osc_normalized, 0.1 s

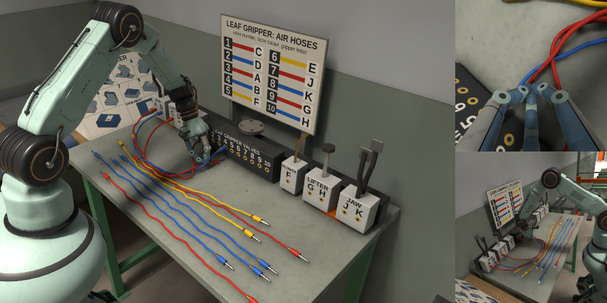R 494 4 28, -1 -46 -89, 2 89 -46, 0, tips 0 -6 148, 6 4 149, -6 4 149. Base. Camera -196 -812 752, 59 60 -54, 71 -70 0

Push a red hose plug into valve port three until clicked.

[0.000, 0.000, 0.010, 0.000, 0.000, 0.000, 1.00, 0.000, -0.051, 0.016, 0.054, 0.034, 0.025, -0.049, 0.031, 0.024, 0.000, 0.000, 0.000]
